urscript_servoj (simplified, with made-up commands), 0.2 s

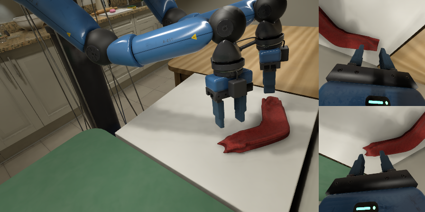R joints -21 39 65 -8 -97 55, 649 -23 877, 16 -8 -98, 57 82 3, 46. L joints -3 37 68 -3 -96 22, 681 193 876, 17 4 -98, -33 95 -2, 46. Torso joints 652. Base. Camera 783 -399 1199, -58 58 -57, 76 64 -12
right: servoj([-0.3748, 0.6788, 1.1327, -0.1326, -1.6901, 0.9656])
right: rq_move(131)
left: servoj([-0.0549, 0.6424, 1.1953, -0.0449, -1.6669, 0.3802])
left: rq_move(130)
set_torso([0.652])
set_base([0.000, 0.000, 0.0000])

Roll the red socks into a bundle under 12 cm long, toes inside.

right: servoj([-0.3683, 0.6819, 1.1129, -0.1314, -1.6729, 0.9611])
left: servoj([-0.0548, 0.6524, 1.1633, -0.0450, -1.6450, 0.3806])
